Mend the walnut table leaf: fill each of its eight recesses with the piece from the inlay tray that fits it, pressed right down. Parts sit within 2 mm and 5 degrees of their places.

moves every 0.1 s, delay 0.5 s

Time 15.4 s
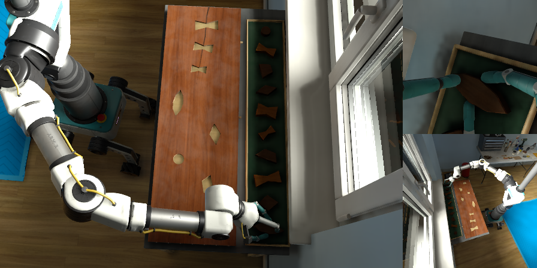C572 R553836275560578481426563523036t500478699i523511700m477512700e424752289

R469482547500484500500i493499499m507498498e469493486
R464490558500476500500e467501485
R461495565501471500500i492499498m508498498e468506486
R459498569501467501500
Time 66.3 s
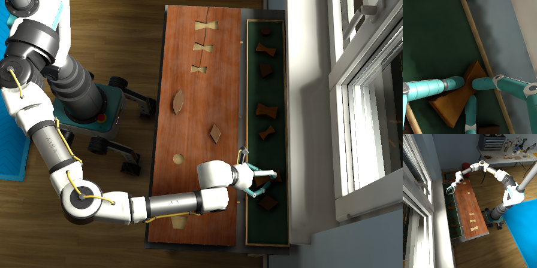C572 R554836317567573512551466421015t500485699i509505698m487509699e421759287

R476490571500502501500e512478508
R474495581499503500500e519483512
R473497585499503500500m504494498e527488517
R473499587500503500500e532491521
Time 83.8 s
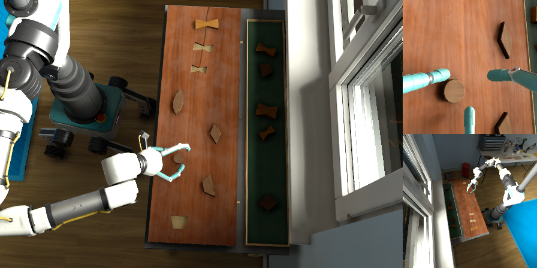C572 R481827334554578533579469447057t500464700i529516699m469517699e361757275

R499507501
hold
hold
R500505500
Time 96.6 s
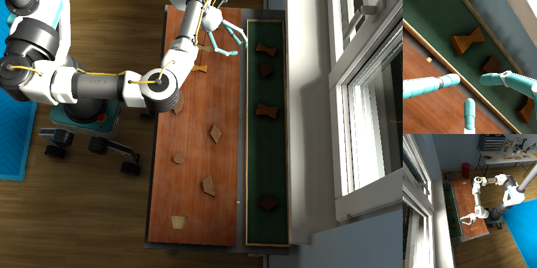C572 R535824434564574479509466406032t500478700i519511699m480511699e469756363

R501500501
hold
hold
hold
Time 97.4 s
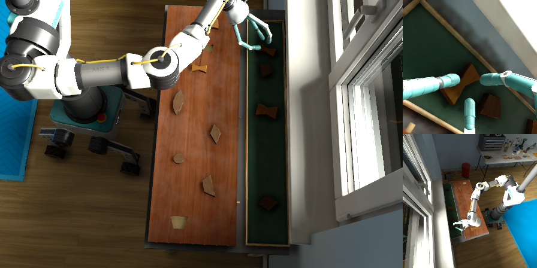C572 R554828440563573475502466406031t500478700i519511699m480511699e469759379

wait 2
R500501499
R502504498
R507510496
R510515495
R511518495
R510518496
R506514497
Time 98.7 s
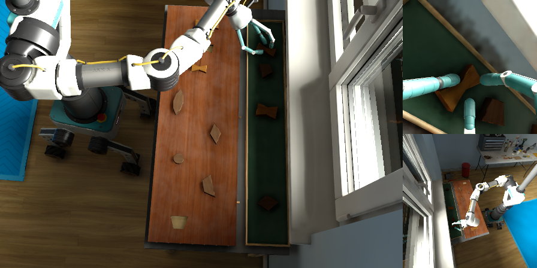C572 R557833438563573475502466406031t500478700i519511699m480511699e469762379

hold
hold
R499499501t500505500i496497500m504498500
R499500501i492495500m509495500
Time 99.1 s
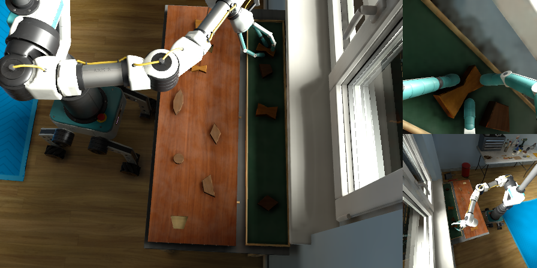C572 R559836438563573475502466406031t500478700i519511699m480511699e468764380

Rt500505500i496497500m504498500
Rt500505500i496498500m504498500
Rt500503499i497498499m503499499
Rt500503499i496497499m505497499
Rt500503499i496498499m505496499
R499498500
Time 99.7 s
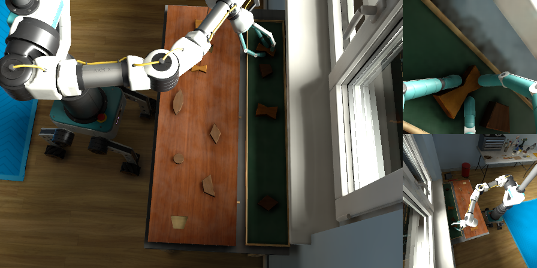C572 R559836438563573475502466406026t500481700i517510699m483510699e468764380

R498496500t500504499m503496499
R497492501
R491484503t500503499
R484475506
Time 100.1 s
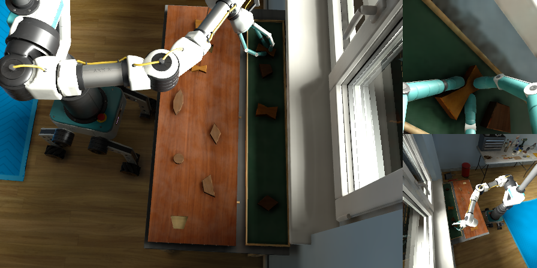C572 R559837438563573475502466406014t500485699i510506699m488508699e468764380

R475468505
R465467502500499500500
R451474496500498500500
R437483491500496500500e501490462
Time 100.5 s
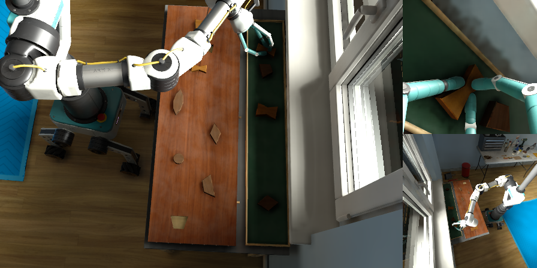C572 R558836438563573475502466406012t500485699i508505698m489508700e468764380

R423491487500494500500m502495498e500494459
R415497484500492501500e498497458
R412502483499491501500e497498462
R415505484499491501500
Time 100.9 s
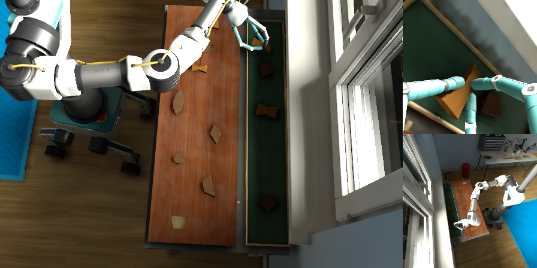C572 R552827439564573475503466406012t500485699i508505698m489508700e469758376

R428507487499492501500
R445506490499494501500
R466505494
R481503497
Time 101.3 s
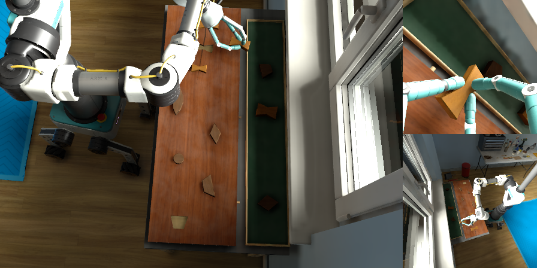C572 R529823436566573480509467406012t500485699i508505698m488507699e469755363

R492502500
hold
hold
hold
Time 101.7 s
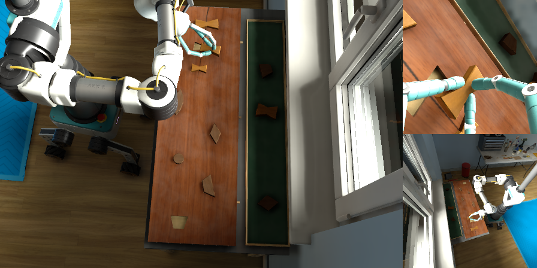C572 R506825432567573486517466407012t500485699i508505698m488507699e468755355

hold
hold
R500499502
hold
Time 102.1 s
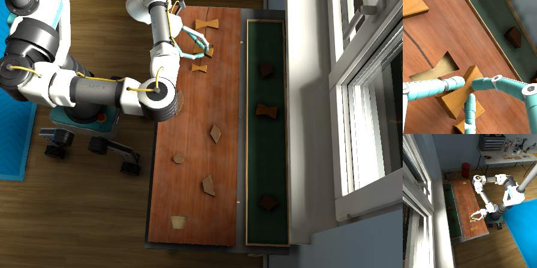C572 R500826431567573487519466408012t500485699i508505698m488507699e468755354

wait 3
R499501505500499500500
R499502510
R500505517
R500506523500499500500
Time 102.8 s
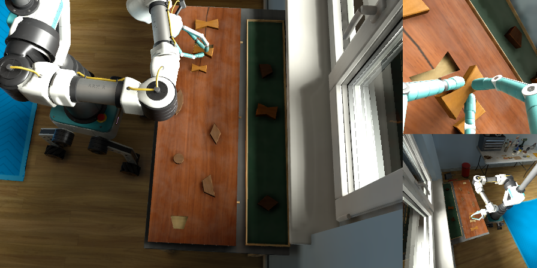C572 R500826431567573487519466408012t500485699i508505698m488507699e468755355

R500509522
R500510518
R500510511
R500508506
R499507503
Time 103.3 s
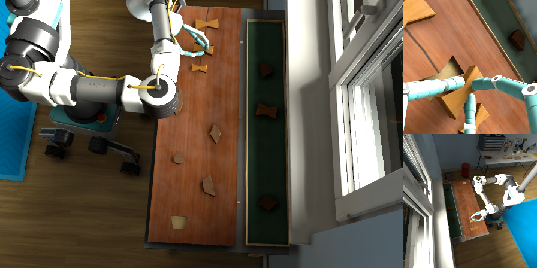C572 R500827433567573487520466408012t500485699i508505698m488507699e468756357

R499505501t500502500m503497499
R499504501t500501500m501499500
R499503501t500499500i501500500m499500500
Ri501501500m499500500
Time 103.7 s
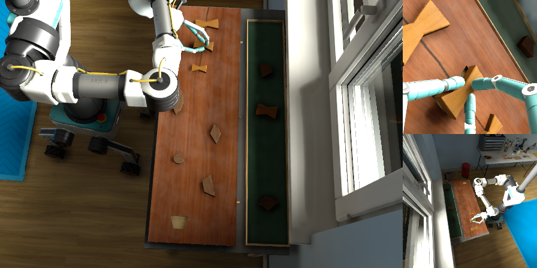C572 R501831439567573488521466408012t500485699i508505698m488507699e469758363

Rt500498500i502501500m498501500
Rt500497500i503502500m497501500
Rt500494500i504502500m496502500
Rt500493500
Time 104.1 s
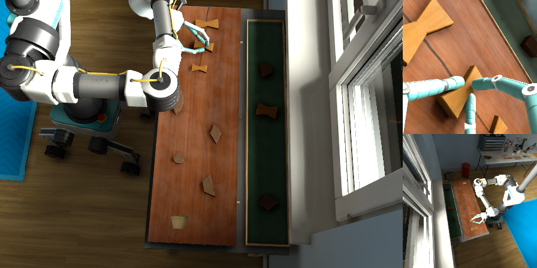C572 R501833440567573488521466408013t500485700i508505698m488508699e469759363

Rt500493501m497501500
R500496501t500491501i505503500m495502500
R500490501t500491502i506503501m494502501
R499484500t500491502i505503501
R497482499t500498501m500500501
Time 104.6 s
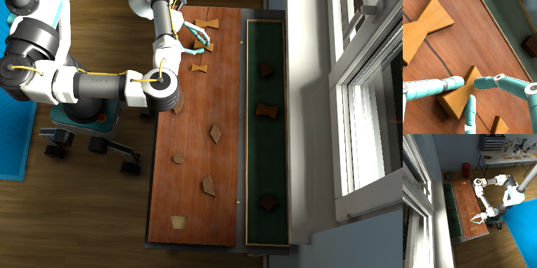C572 R501833440567573488521466408018t500484699i511507698m485509699e469760363

R494484496t500504500m502500500
R490489493t500505499e499483495
R487496490i501500500e499482494
R487503490
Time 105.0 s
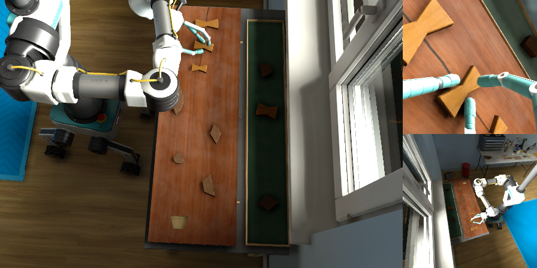C572 R500832440567573488521466408028t500478699i515509698m481511699e469759363

R490510493t500501500
R495515496500500500500
R498514499
hold
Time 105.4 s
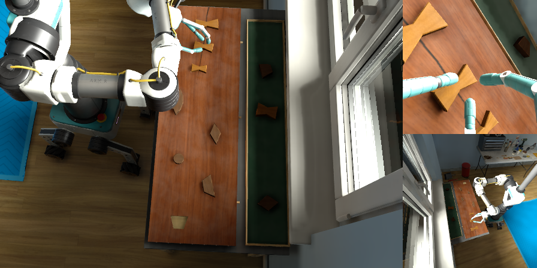C572 R499827438567574488521466408032t500476700i519511699m480512700e469756362

Rt500498501
Rt500496501
R499505498t500495502
Rt500494502
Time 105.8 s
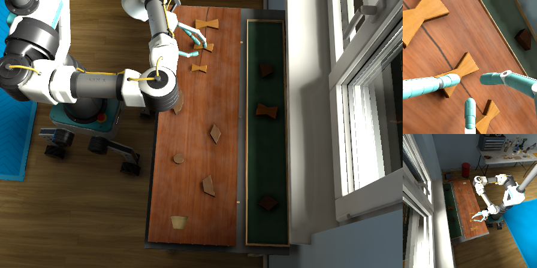C572 R496829436567573488521466408032t500478699i519511699m481512700e469753361

R499504498t500491502i502502500m498501499
R499496499t500483502i507505500m493504499
R500487499t500475502i512507500m488506500
R504479499499498501500t500470501i512507500m488507500
R511475497499497501500t500476500
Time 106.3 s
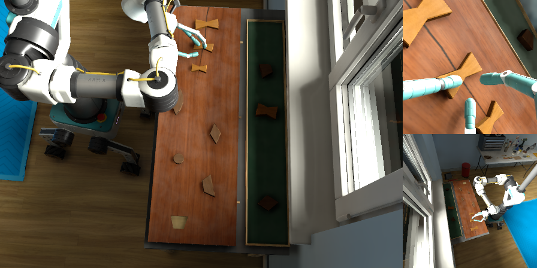C572 R496830436568573489521467408029t500481698i519511699m481512700e469754360

R527478492499493501500t500496500m496502500
R543485486500490501500t500509500
R561492480500486502500t500511500
R572496476500484502500t500507500
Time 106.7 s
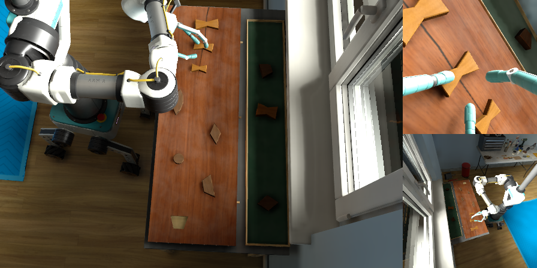C572 R496829435567573489521467408048t500469699i526516699m474515699e468753360

R580498474500483503500
R582501473500482503500
R581504474500483502500
R576507475501485502500
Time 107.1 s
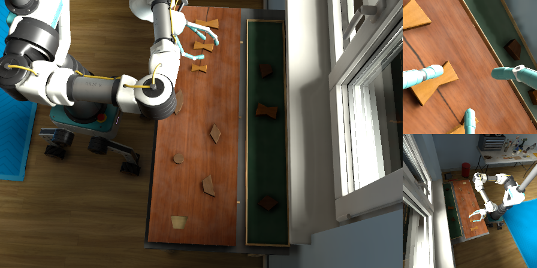C572 R503823433567574492527466410071t500453700i534520699m466520699e467748353

R563509480501488501500
R549510485501492500500
R530508492
R516504496500498499500
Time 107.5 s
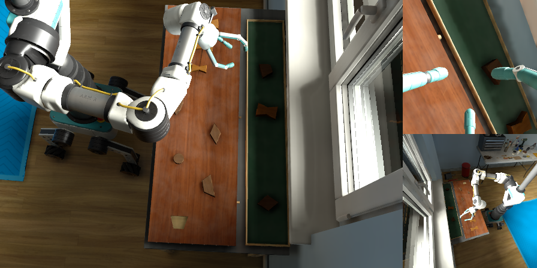C572 R531822425564577505546468418066t500460700i534520699m466520699e463748338

R505502500
R501500501
hold
hold
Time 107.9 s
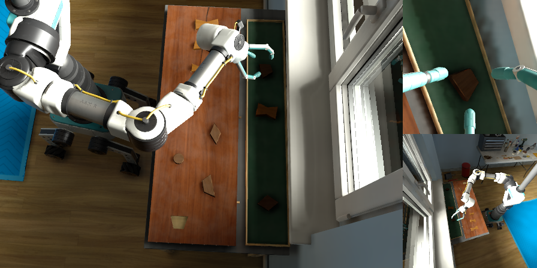C572 R552826418561578514557469424066t500460700i534520699m466520699e461753333

hold
R501501501
R503504502
R507510503
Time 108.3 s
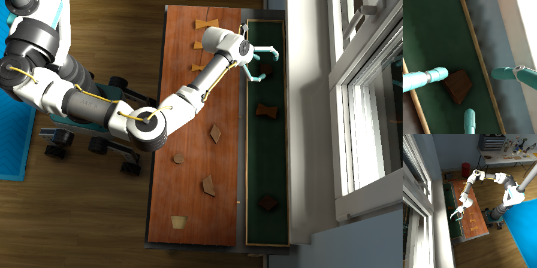C572 R555827417561578515558469425066t500460700i534520699m466520699e462755333

R510515504
R510518504
R509518502
R506514502
R503508502
R501504502
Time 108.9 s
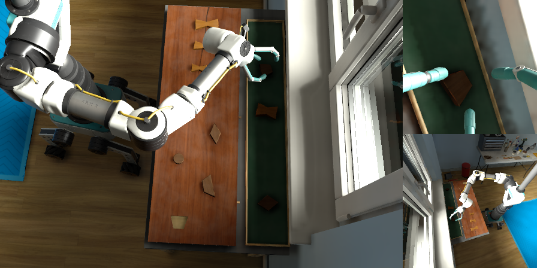C572 R556828418561578514558469425066t500460700i534520699m466520699e462756334

hold
hold
hold
R499500501t500503500i498499500m502499500
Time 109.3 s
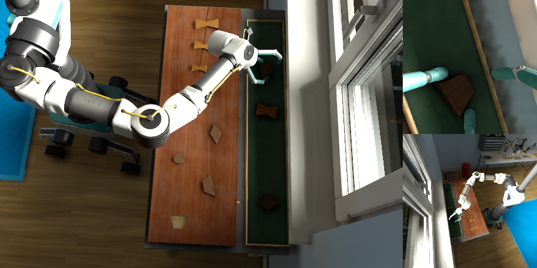C572 R559833418561578514558469425066t500460700i534520699m466520699e463759337

Rt500505500i496497500m504498500
Rt500505500m504498500
Rt500505500i496497500m504498500
Rt500505500i496498500m504498500
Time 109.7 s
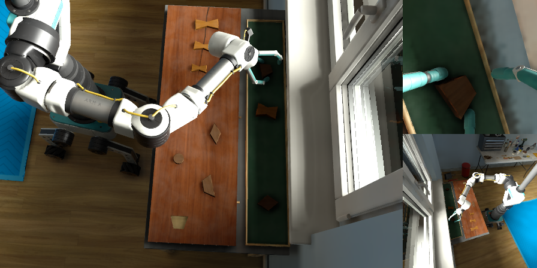C572 R560835418561578515558469425066t500460700i534520699m466520699e463760337

Rt500501500i499500500m501499500
Rt500505499i494497499m506497499
Ri495497499
Rt500505499m505496499
Rt500505499i497498500m505495499
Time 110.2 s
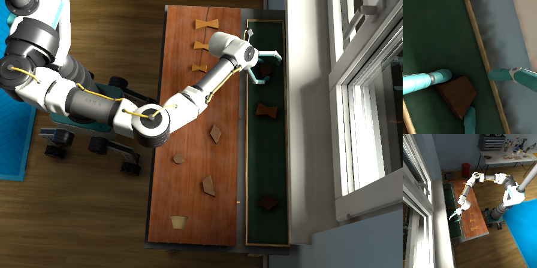C572 R560836418561578515558469425056t500466700i530517699m470517699e463760337

Rm504494499
Rt500504499i499500500
Rt500502500i501500500m502497500
Rt500499500i501501500m500501500
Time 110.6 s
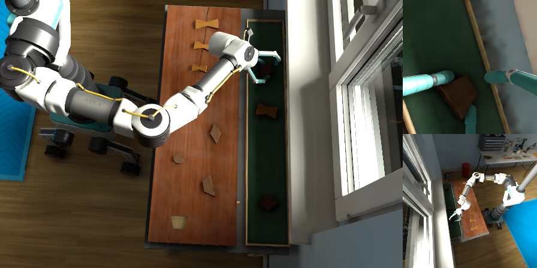C572 R560836419561578515558469425047t500469699i524514699m473517699e463760337

Ri502501500m500501500
Rt500498500i502501500m499501500
Rt500498500i503502500m498501500
Rt500497500i503502500m497501500
Rt500493500i509505500m493503500
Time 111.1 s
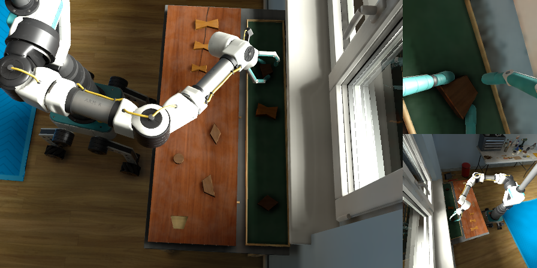C572 R560836419561578515558469425045t500470699i522513699m473517699e463760337

Ri508505501m495501500
Ri506504501
hold
Ri501500500
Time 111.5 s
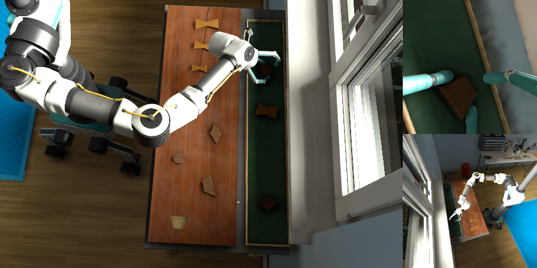C572 R560836419561578515558469425049t500468699i524514699m472518700e463760337

Ri501500500
hold
hold
R499492501
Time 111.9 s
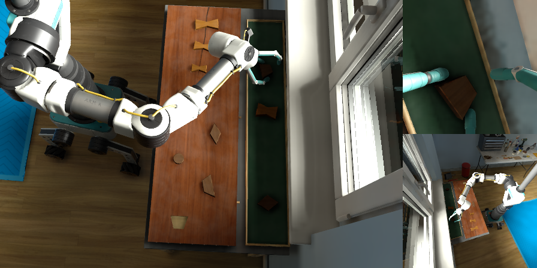C572 R560836418561578515558469425064t500461699i532519699m466520700e463760337

R498484500
R495476499
R491474498500499500500
R487479496
R485486495500498500500
R487494495
R491497498
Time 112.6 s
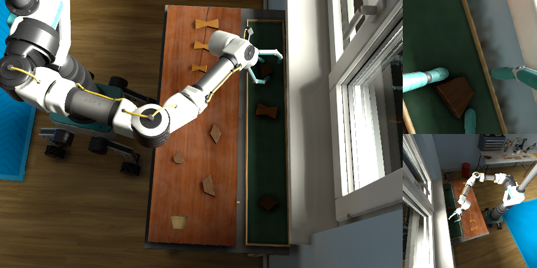C572 R560834418561578515558469425065t500461699i534520700m466520700e463759337

hold
hold
hold
R499499501
